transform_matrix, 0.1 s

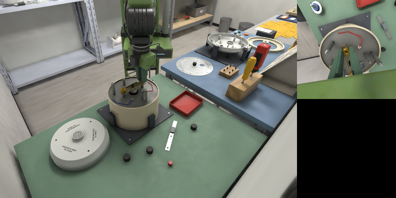R 734 -7 152, 0 0 -100, 78 63 0, 17. Base. Camera 1347 -14 585, -75 4 -66, 5 100 0
matrix: -0.632 0.775 -0.003 0.734 0.775 0.632 0.000 -0.007 0.002 -0.002 -1.000 0.152; gripper: 0.017
base: 0.000 0.000 0.000

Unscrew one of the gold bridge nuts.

matrix: -0.864 0.504 -0.003 0.734 0.504 0.864 -0.002 -0.007 0.002 -0.003 -1.000 0.152; gripper: 0.000
